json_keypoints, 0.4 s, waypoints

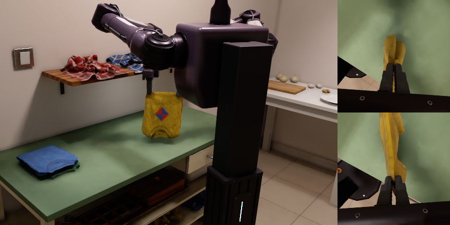R 421 -59 1042, 14 11 -98, 82 -57 5, 6. L 501 57 1042, 4 -4 -100, 82 -56 6, 3. Base. Camera -940 717 1492, 83 -44 -33, -46 -89 4
{"right": {"points": [403.5, -72.5, 1160.1, 410.1, -51.4, 1041.4, 431.4, -66.1, 1042.8]}, "left": {"points": [495.7, 61.8, 1161.6, 510.7, 50.8, 1042.5, 491.4, 64.0, 1041.1]}, "base": [0.0, 0.0, 0.000]}

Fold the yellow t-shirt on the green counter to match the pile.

{"right": {"points": [423.4, -84.9, 1160.8, 427.3, -66.8, 1041.6, 450.0, -76.3, 1043.4]}, "left": {"points": [483.0, 73.5, 1161.0, 497.3, 56.6, 1042.6, 478.8, 64.2, 1041.0]}, "base": [0.0, -0.1, 0.000]}
